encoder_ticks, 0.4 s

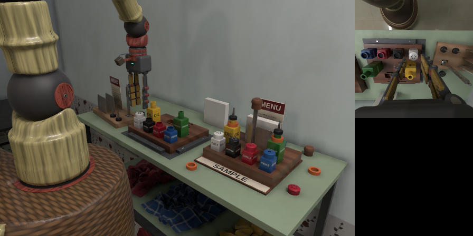R joints -14 -5 38 103 0 43 23, 474 108 131, 0 0 -100, 17 99 0, 43. Torso joints 213. Base. Camera -282 -547 460, 78 50 -37, 54 -84 1
1894,1994,2480,3222,2048,2543,2315,43,213,0,0,2048

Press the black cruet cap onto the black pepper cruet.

1892,2092,2431,3096,2048,2620,2399,48,213,0,0,2048
